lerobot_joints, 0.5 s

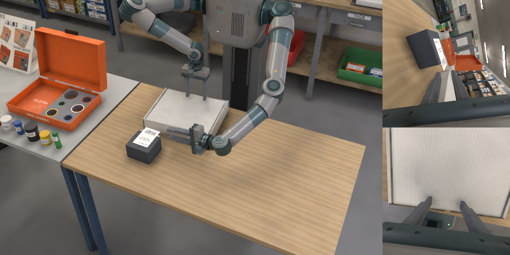R joints 107 16 -123 128 -94 58 103, 426 -50 874, 0 0 -100, 8 -100 0, 80. L joints 67 18 -83 42 -19 68 -22, 744 -18 896, -8 -98 -17, -15 -16 98, 29. Torso joints 691. Base. Camera 1958 737 2183, -66 -35 -66, -45 89 -3
{"right_j1.pos": 107.5, "right_j2.pos": 16.0, "right_j3.pos": -123.0, "right_j4.pos": 127.7, "right_j5.pos": -93.7, "right_j6.pos": 57.9, "right_j7.pos": 103.4, "right_grip.pos": 62, "left_j1.pos": 66.8, "left_j2.pos": 18.1, "left_j3.pos": -82.6, "left_j4.pos": 42.3, "left_j5.pos": -19.2, "left_j6.pos": 67.6, "left_j7.pos": -21.5, "left_grip.pos": 23, "t1.pos": 691.1, "forward.pos": 0.0, "left.pos": 0.0, "turn_left.pos": 0.0}

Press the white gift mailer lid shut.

{"right_j1.pos": 107.3, "right_j2.pos": 15.9, "right_j3.pos": -123.1, "right_j4.pos": 127.6, "right_j5.pos": -93.7, "right_j6.pos": 57.8, "right_j7.pos": 103.3, "right_grip.pos": 63, "left_j1.pos": 63.8, "left_j2.pos": 16.8, "left_j3.pos": -81.2, "left_j4.pos": 44.0, "left_j5.pos": -16.3, "left_j6.pos": 62.0, "left_j7.pos": -16.7, "left_grip.pos": 21, "t1.pos": 691.0, "forward.pos": 0.0, "left.pos": 0.0, "turn_left.pos": 0.0}
